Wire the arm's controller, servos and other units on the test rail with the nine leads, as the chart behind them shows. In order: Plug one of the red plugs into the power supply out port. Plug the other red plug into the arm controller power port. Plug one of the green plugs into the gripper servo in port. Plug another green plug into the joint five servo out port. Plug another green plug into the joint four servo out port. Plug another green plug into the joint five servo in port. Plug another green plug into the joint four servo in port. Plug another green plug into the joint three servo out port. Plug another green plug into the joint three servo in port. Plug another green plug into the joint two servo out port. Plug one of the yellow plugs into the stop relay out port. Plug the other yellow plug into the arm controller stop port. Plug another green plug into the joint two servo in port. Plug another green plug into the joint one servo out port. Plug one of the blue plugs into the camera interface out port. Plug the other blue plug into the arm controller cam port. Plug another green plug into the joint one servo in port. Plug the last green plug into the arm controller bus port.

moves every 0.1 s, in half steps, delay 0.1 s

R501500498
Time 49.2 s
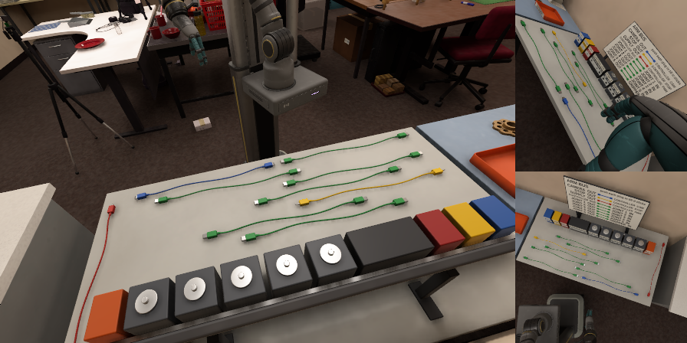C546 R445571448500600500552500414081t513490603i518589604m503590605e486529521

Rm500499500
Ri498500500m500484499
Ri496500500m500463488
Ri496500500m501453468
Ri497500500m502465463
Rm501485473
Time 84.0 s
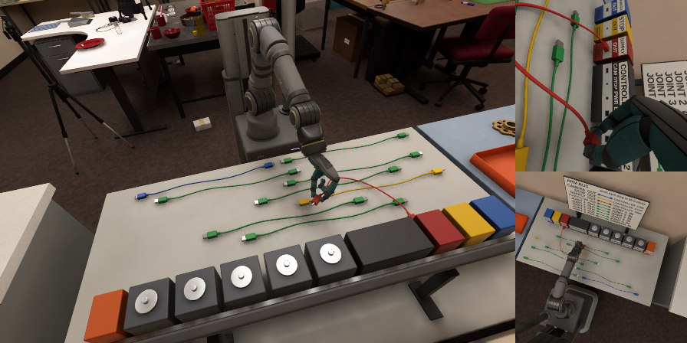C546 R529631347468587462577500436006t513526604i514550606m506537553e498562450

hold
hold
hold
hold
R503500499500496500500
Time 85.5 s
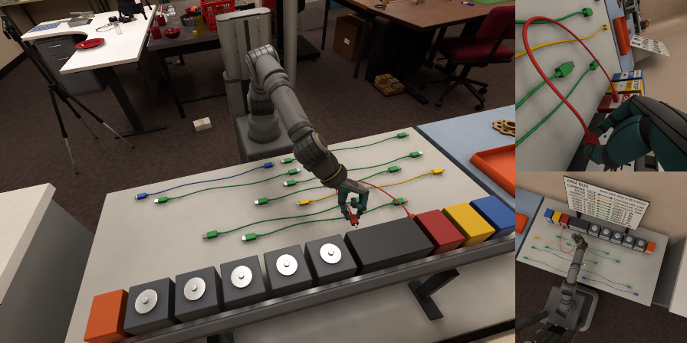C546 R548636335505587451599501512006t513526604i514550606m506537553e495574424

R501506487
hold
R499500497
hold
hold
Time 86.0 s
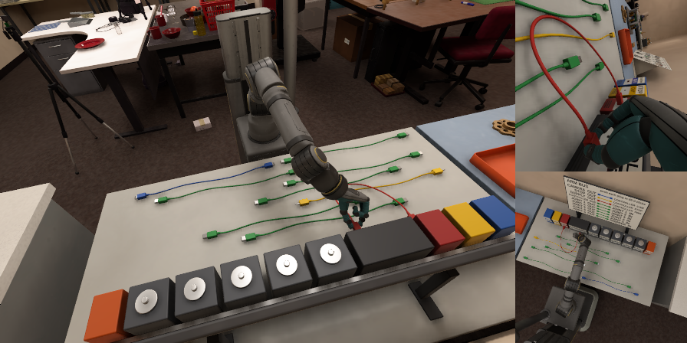C546 R549639332511586451598500521006t513526604i514550606m506537553e495578419

R504498498502502497500
R508496495501506494500
R507496493501506494500
R505498491
R502498492t502511497i501490496
R502500492
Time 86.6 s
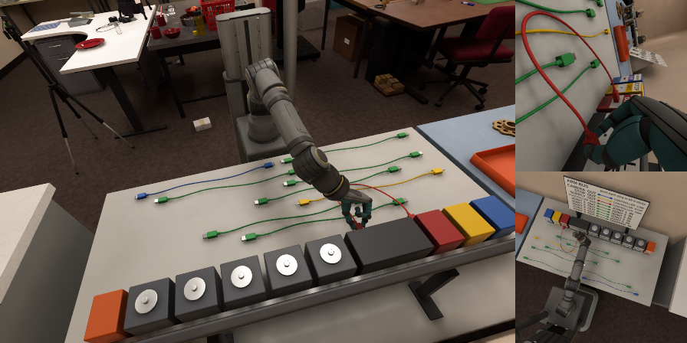C546 R551638331512587451598497518006t513526604i514550606m506537553e495579418

R500500493
R500500493
hold
R500498496
hold
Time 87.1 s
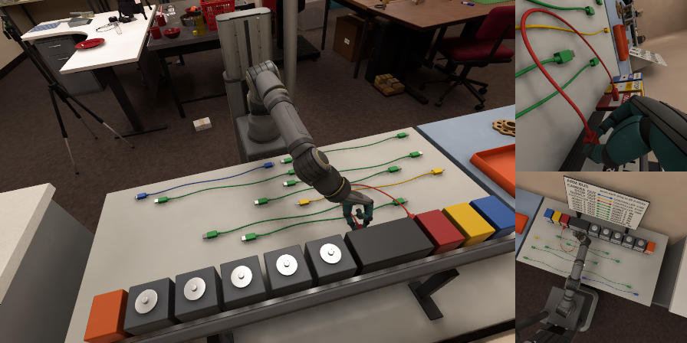C546 R551638330512587451598497518005t514526604i513550605m506537553e495580417

hold
hold
Rt500515495i502487495
R498500496500498500500t502525489i505476489m500500501
R497500493499494502500t503534482i507468481
R496502491499488502500t503534482
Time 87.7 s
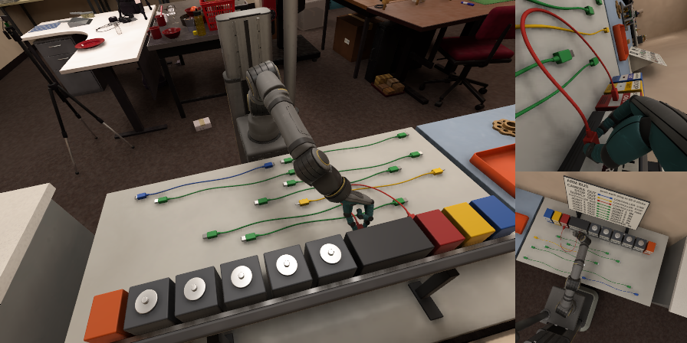C546 R551638329512587452598497519005t515527604i513550605m506537553e496580417

R496502488500486504500i507467480m500500499
R495502485500484504500
R494502482499484502500
R494502482499486502500
R494502480500490500500
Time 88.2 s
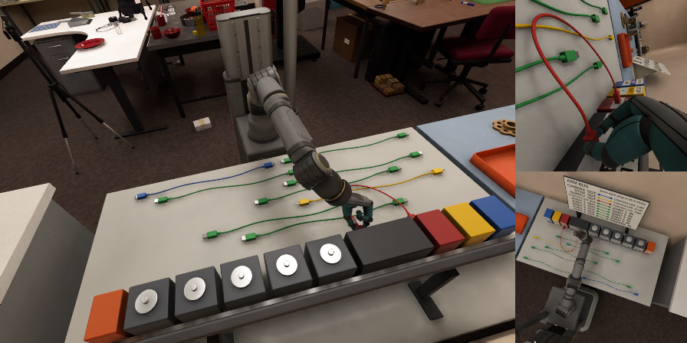C546 R551638328514587453596499527003t515528604i514550605m506537553e496584414

R494504480
R495504478
R496506476
R499506478497506501500
R501506479497512501500
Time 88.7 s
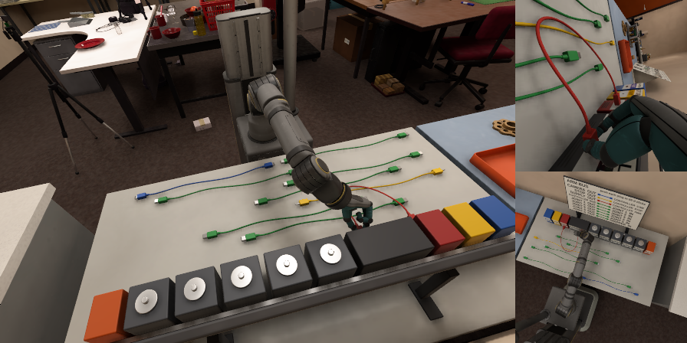C546 R551638327517587454594499534003t518529604i514551605m506537553e497588411

hold
R498502487
hold
hold
hold
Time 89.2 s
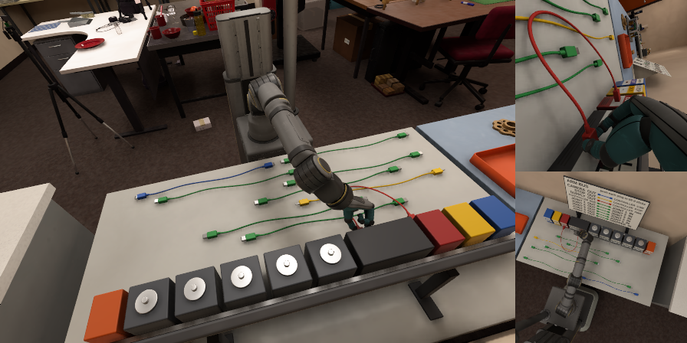C546 R551638326515587453596499529003t518529604i514551605m506537553e497587412

R497500493t499518493i503481492
R496496502t500501500i500499500
R492484514500510500500t499499500i499501500
R486472527500520500500t499498500
R476466532500544500500i499500499
R464470532500566500500t500497500i499501499
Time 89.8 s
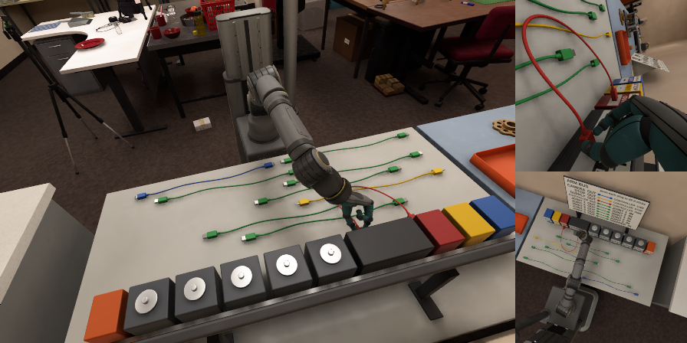C546 R550636328513587452597499525006t518527604i515554606m506537553e496582415

R457478525499580502500t498494501i499505500m500499504
R452484520499586502500t496494500i499505500m500500505
R448490515499588502500t496496500m499500505
R448492513500590500500t496498500m499500505
R447494510500590500500i499501500m500500505
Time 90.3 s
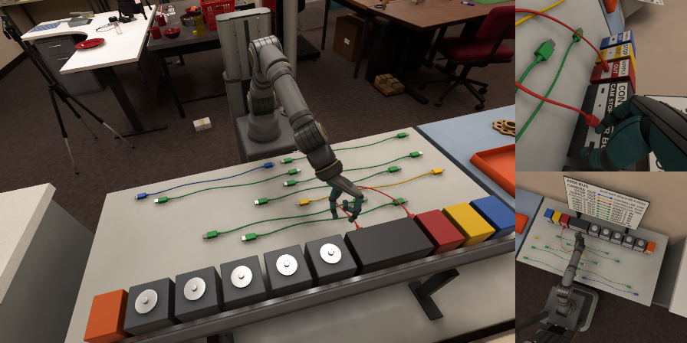C546 R539632333482587453594500465014t515521604i513558605m505537558e498568432

R447496505500588500500m500500502
R447496503499588502500m500500502
R445496502499590502500e593520529
R445494502498590503500
R448492501498586503500
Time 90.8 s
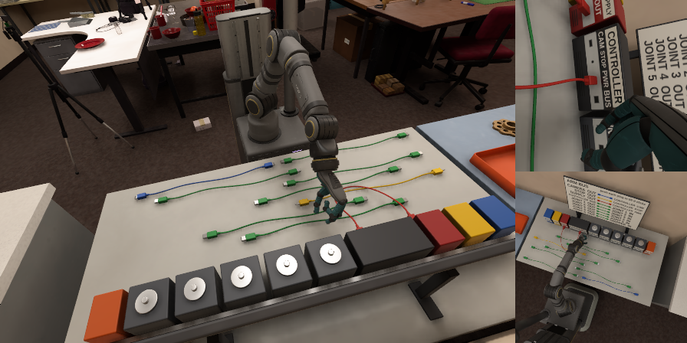C546 R527632335459587474554500416015t513520604i513559605m505536562e511567441

R462492500498562503500
hold
hold
hold
hold
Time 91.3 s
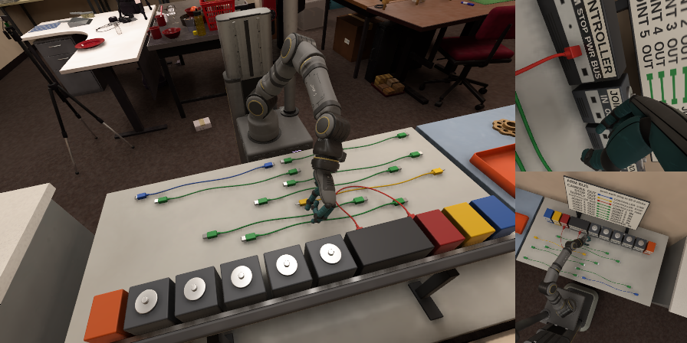C546 R521631336452587488523500403015t513520604i513559605m505536562e523572442

hold
B493495500
B482487500
B469478500
B460472500
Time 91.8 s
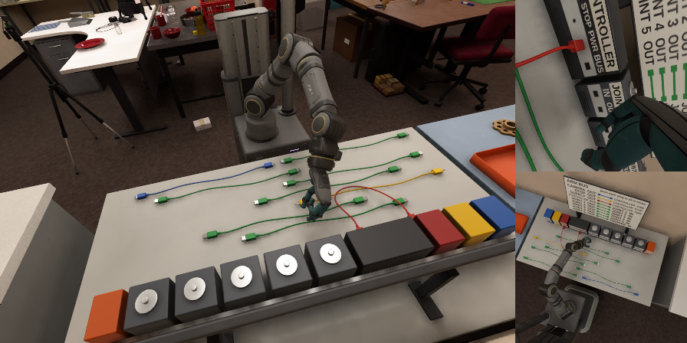C546 R517631339451586489523500403015t513520604i513559605m505536562e520572444

B454468500
B452467500
B455468500
B462473501
B473481501
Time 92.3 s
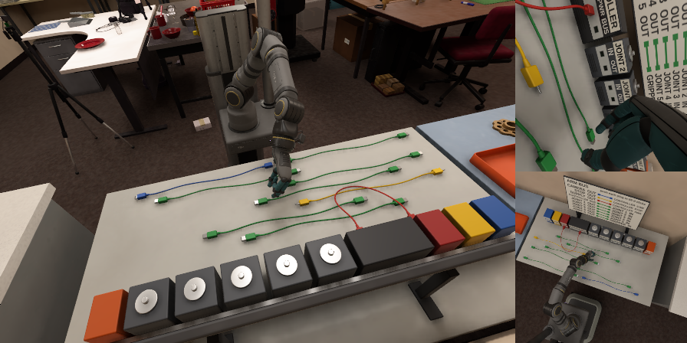C546 R497631357451587488523500403015t513520604i513559605m505536562e499572463

B486491500
hold
hold
hold
hold
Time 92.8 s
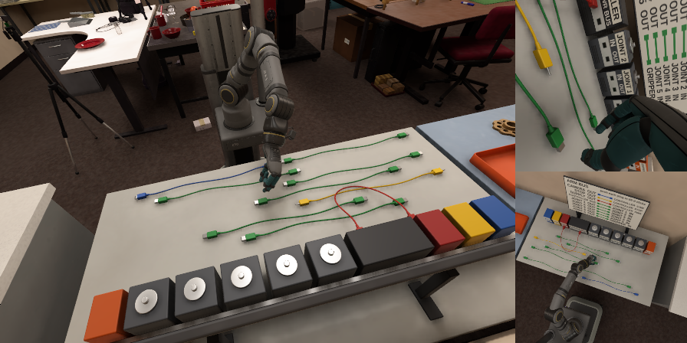C546 R491631363451586488523500403015t513520604i513559605m505536562e493572469

R498524499
R499552497
R499576497
R500584496500502500500
R500574496
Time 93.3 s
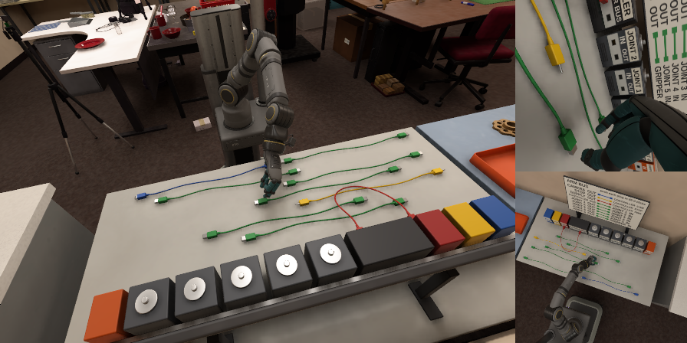C546 R491638363451586488523500403015t513520604i513559605m505536562e495574467

R498558496
R498534499
R498516499
hold
hold
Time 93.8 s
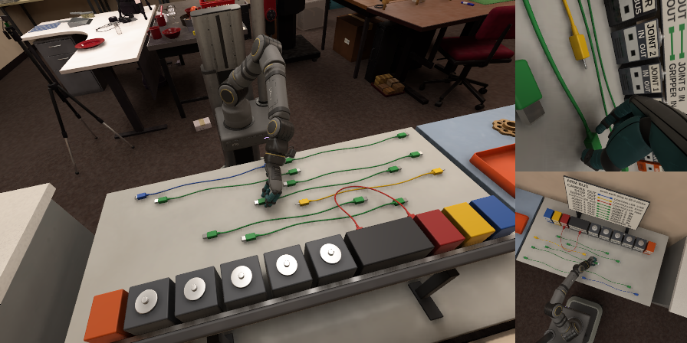C546 R491649362451586489522500403015t513520604i513559605m505536562e499578465

hold
R498502499t500504500i500495500
R498504499
Rt500504500i500495500
Rt500504500i500495500
Ri500495500
R497500501t501504500i501494500
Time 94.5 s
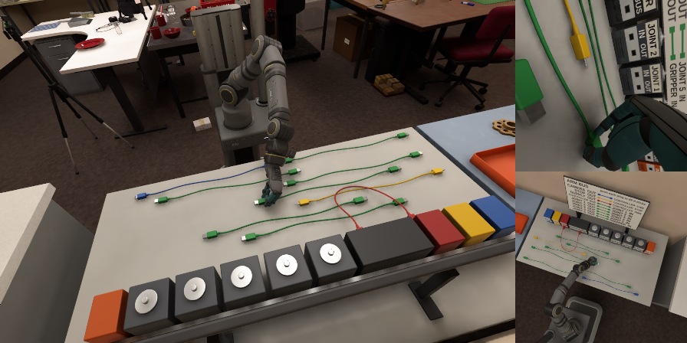C546 R491649362451586489522500403010t512524604i512555605m505536562e499579465

R497482501500496500500t500502500i501493500
R496462502500488500500t500502499i501495498
R493444503501466498500t500507498i501492497m500500498
R487438506501446498500t501507498i501495498m500500497
R479436508501430498500t501506499i501497499
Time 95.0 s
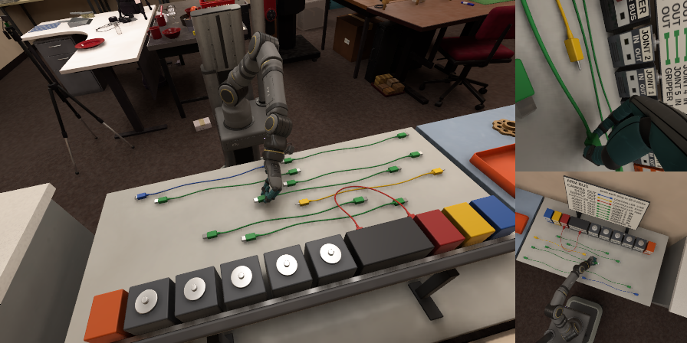C546 R491645362452587485529500404006t512525604i513550605m505537562e495575466

R472438511500424500500t501507498i501495498m500500497
R462444512498426499500t501508498i501493498
R454452514497428501500t501509497i501491497m500500497e395474518
R447464514498428499500t501509497i501490497
R441476516498424499500t501510497i501489496m500500497
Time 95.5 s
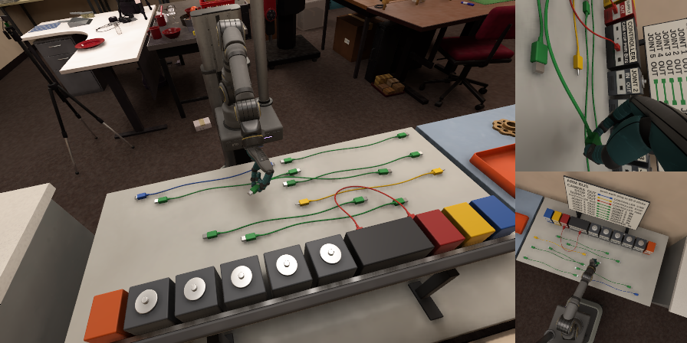C546 R485634364465587465572501431005t513526604i513551605m505537557e468564469

R449484511499434497500
R466490505498458496500m500500498
R487496502499480497500i502490497m500501498
Rt501509498i502492498
Rt501505499i501495499
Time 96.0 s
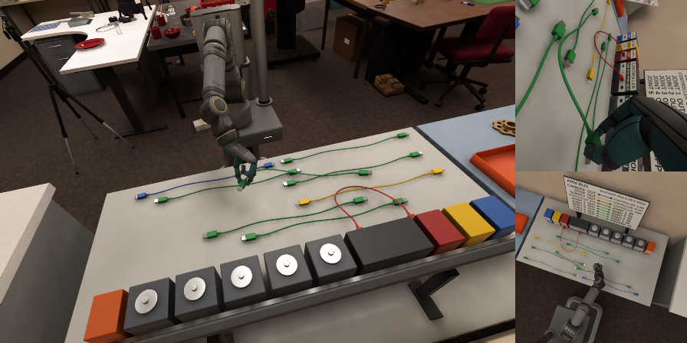C546 R477630366482586453593500463005t513526604i513551605m505537554e460563469

Rt500504499m500500501
Ri500495498m500499502
B502495500
Rm500500502 B506486500
B512475500
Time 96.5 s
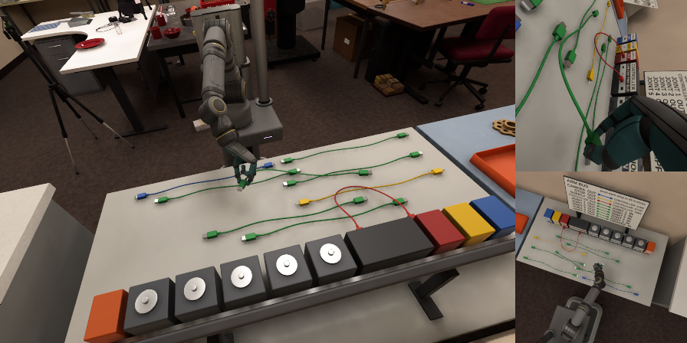C546 R477630366482586453593500464006t513526604i513552605m505537555e459563468

R495502497 B517465500
B521457500
B523450499
B526444499
B528440500
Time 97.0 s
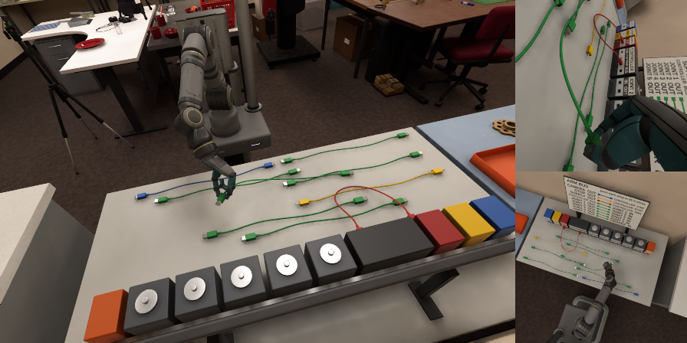C546 R460630352482587453593500464006t513526604i513552605m505537556e443563455

B530438500
B530437500
B529438499
B528442499
B525447500
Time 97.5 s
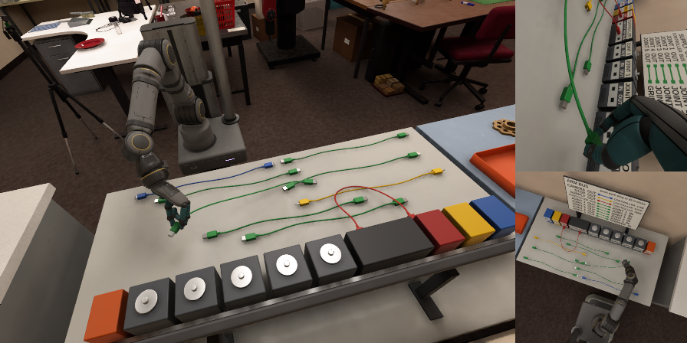C546 R432630330482587453593500464006t513526604i513552605m505537556e415563433

B522453500
B518461500
B514470500
B510480500
B505490500
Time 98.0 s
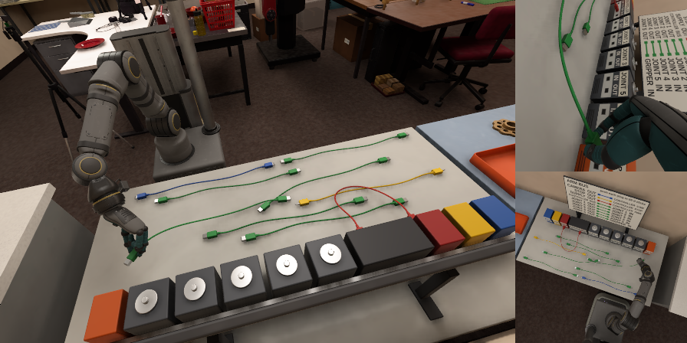C546 R413631315482587453593500464006t513526604i513552605m505537556e395563417

hold
hold
hold
hold
hold
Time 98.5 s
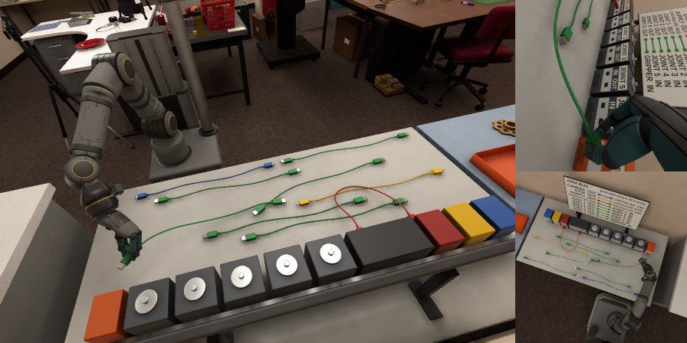C546 R410630313482587453593500464006t513526604i513552605m505537556e393563416

R485504486500474500500
R473510472500448500500
R470524458500428500500
R479536454498424499500t500506499i501494499
R489542456498432499500t500507498i501493498m500500499
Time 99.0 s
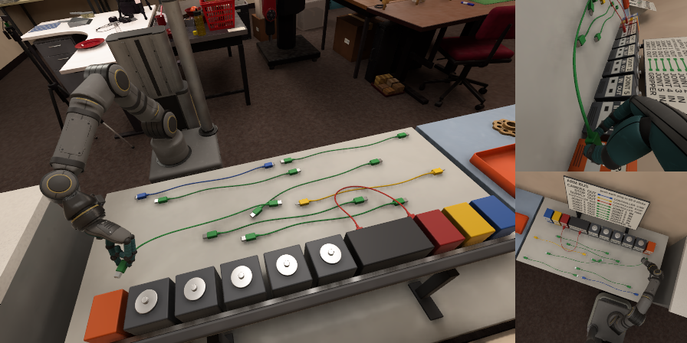C546 R407633308496587450600500491006t513526604i513552605m505537556e390567408

R497540463498446499500t500508498i501492498m500500498
R502528471500466500500t500508497i501490497
R503514480t501509497i502489497m500500498
R502504489t501510497
R500500496t500507498i501493498
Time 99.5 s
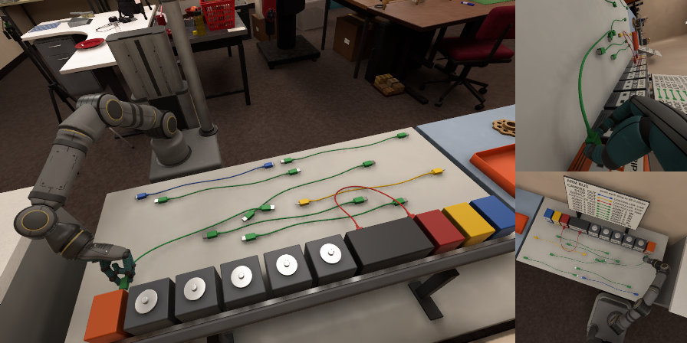C546 R407639301511587451598500522005t513526604i513551606m506537554e385580392

Rt499504499i500496499
Rm500500502
Rt500504499
Ri501495498m500500502
hold
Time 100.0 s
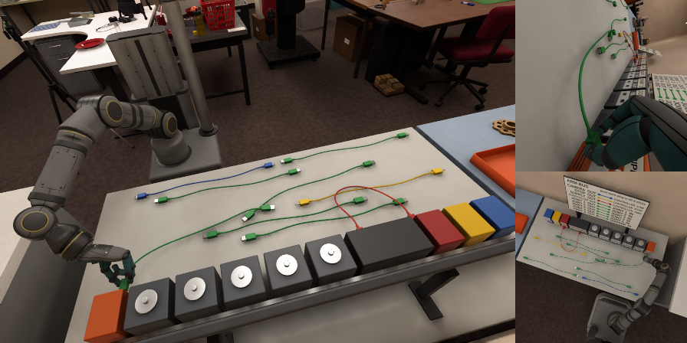C546 R407639301511586451598500522006t513526604i513552606m506537555e385580391

hold
hold
hold
R502498497505496496500
R502498492507492493500
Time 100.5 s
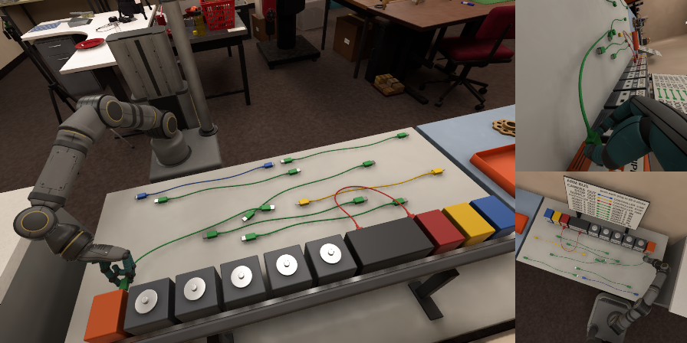C546 R407639301511586451598500522006t513526604i513552605m506537555e385580391

R502500489507492493500
R502500489
R502498489
R504498490
R502498492
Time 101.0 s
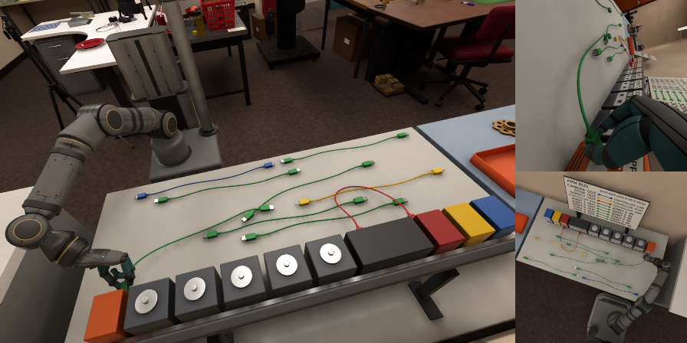C546 R408639299516588455597495526006t513526604i513552605m506537555e384585388

R502500492
hold
R500500496
hold
Rt499505499i501494499
Rt499506498i501493498
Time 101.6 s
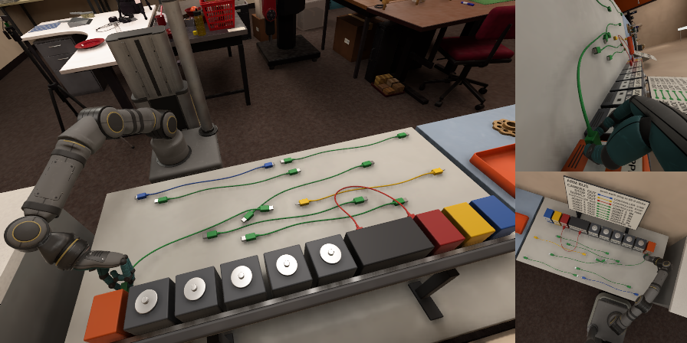C546 R408639298516588455597495526006t514526604i513552605m506537555e384586386

Rt499508498i501492498m500500499
Rt500516495i502484494
Rt502526488i505473487
R500500496t503533483i507467481
R498500492501498503500i507467480m500500499
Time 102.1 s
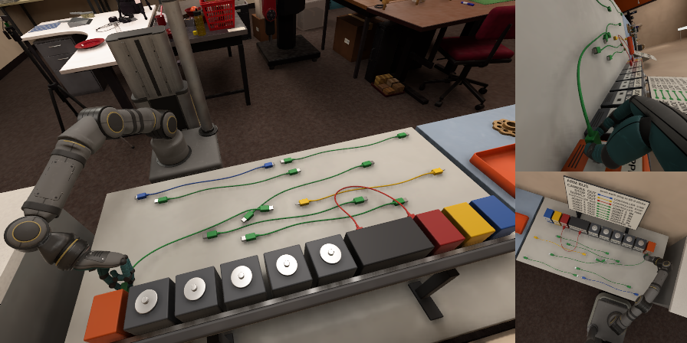C546 R408639298516588455597495526004t514527604i513551605m506537555e384586386

R497500489500496504500t503532483
R498500485499494506500
R497502482498492503500m500501499
R496502483499490502500
R495502481499490502500
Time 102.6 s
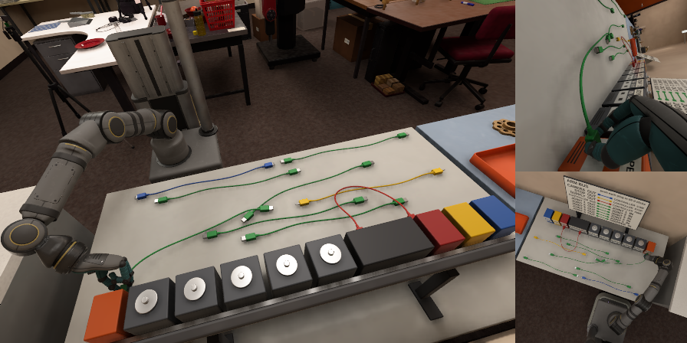C546 R408639296515588455596498529003t514529603i514551605m506538553e385589384

R496502479
R496502476499496502500
R497504477
R497502482498504499500
R500502484498510499500
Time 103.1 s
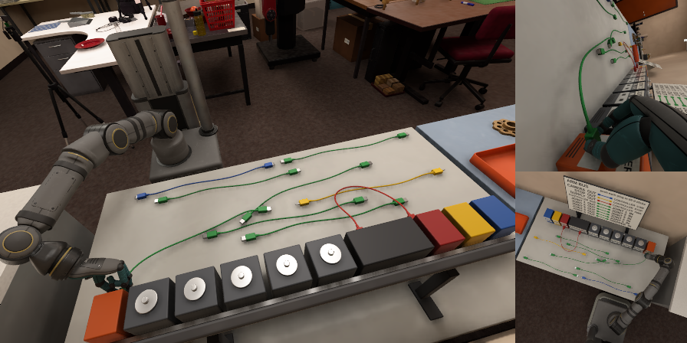C546 R408639294517588456594498534003t516530603i514553605m506538553e385597380

R503502488498512499500
hold
hold
hold
hold
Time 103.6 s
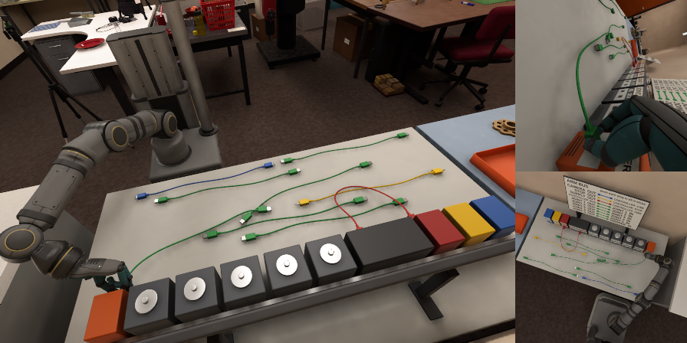C546 R408639294516588456595498530002t518531603i514553606m506538553e385594381

R499500494t499516494i502480493
R499494502499504502500t499500500i500499500
R496482514502508501500t500499500i501501500
R490470527508516502500t500499500i501501500
R484464537521534504500t500499499i501501499
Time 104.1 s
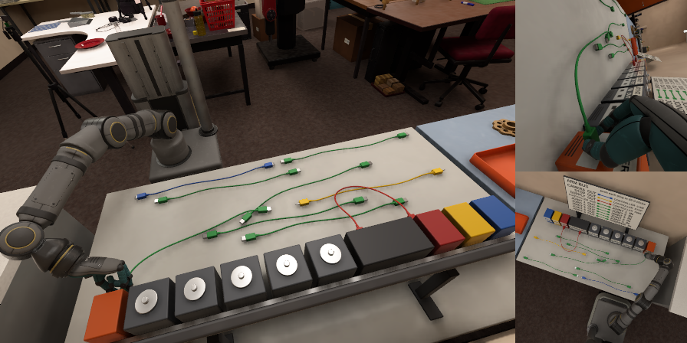C546 R408638295514588456596499528006t518529603i514556606m506538553e385592383

R478468540533554504500t500498500i500502500
R474476538543566503500t498493501i500504500m500499503
R470482538545570499500t497493501i499503500m500498506
R465486537546570493500t496494501m500498506
R464490536546572490500m500500505
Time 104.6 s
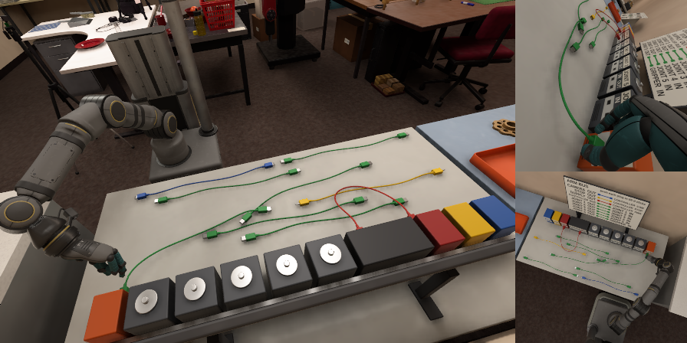C546 R403632304499597477599498487012t516523604i513559606m506537557e387580391

R462494535544572485500m500500504
R459496536542572481500
R456498537539570475500t499499500
R456498537537570471500
R455500538533570469500
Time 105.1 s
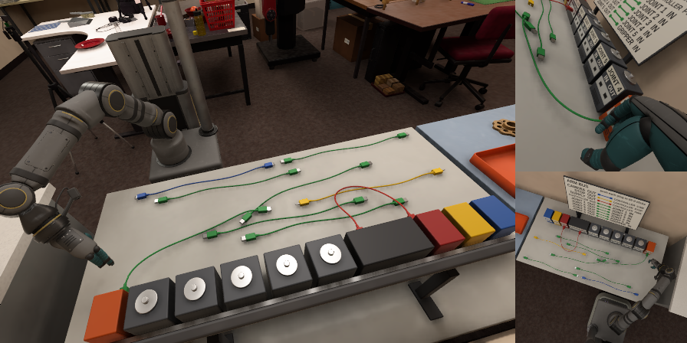C546 R394631312508599507579498439015t513520604i513559606m506536562e387574397

R455502538531572465500
R454502540527572463500
R452502541522572460500
R453502542517570457500
R456502541513566459500
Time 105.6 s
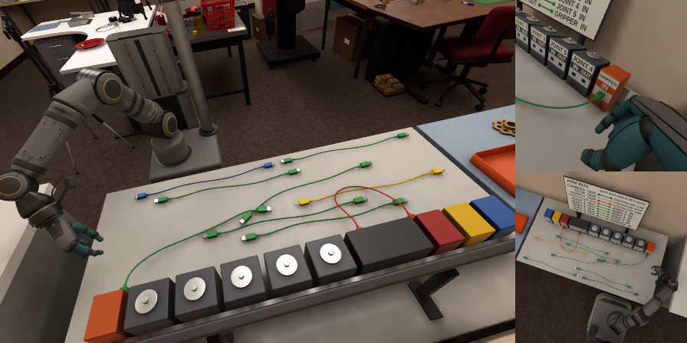C546 R386631321540590514537498407015t513520604i513559606m506536562e385569405

R470502531509548470500
R483500516505526484500
R495500504
hold
hold
